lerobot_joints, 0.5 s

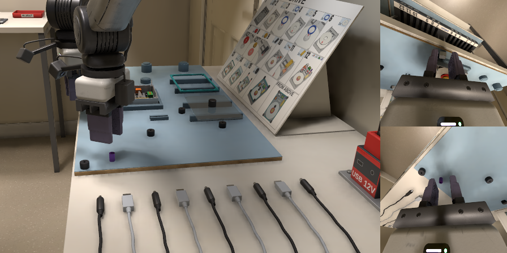R joints 18 41 -123 100 -5 -57 -47, -3 -234 60, 0 0 -100, 27 96 0, 28. L joints -18 10 -88 78 -19 -69 -57, -115 -21 55, 0 0 -100, -47 88 0, 26. Torso joints 672. Base. Camera 144 -859 347, 0 92 -40, 100 2 3
{"right_j1.pos": 18.0, "right_j2.pos": 40.6, "right_j3.pos": -122.9, "right_j4.pos": 100.2, "right_j5.pos": -5.0, "right_j6.pos": -56.6, "right_j7.pos": -47.0, "right_grip.pos": 29, "left_j1.pos": -18.4, "left_j2.pos": 10.2, "left_j3.pos": -88.0, "left_j4.pos": 78.2, "left_j5.pos": -19.4, "left_j6.pos": -68.7, "left_j7.pos": -56.8, "left_grip.pos": 27, "t1.pos": 671.7, "forward.pos": 0.0, "left.pos": 0.0, "turn_left.pos": 0.0}

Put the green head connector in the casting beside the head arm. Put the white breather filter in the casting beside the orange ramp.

{"right_j1.pos": 17.6, "right_j2.pos": 41.4, "right_j3.pos": -122.6, "right_j4.pos": 99.0, "right_j5.pos": -5.7, "right_j6.pos": -55.0, "right_j7.pos": -45.9, "right_grip.pos": 29, "left_j1.pos": -18.4, "left_j2.pos": 10.2, "left_j3.pos": -88.0, "left_j4.pos": 78.3, "left_j5.pos": -19.5, "left_j6.pos": -68.7, "left_j7.pos": -56.8, "left_grip.pos": 27, "t1.pos": 671.7, "forward.pos": 0.0, "left.pos": -0.1, "turn_left.pos": 0.0}
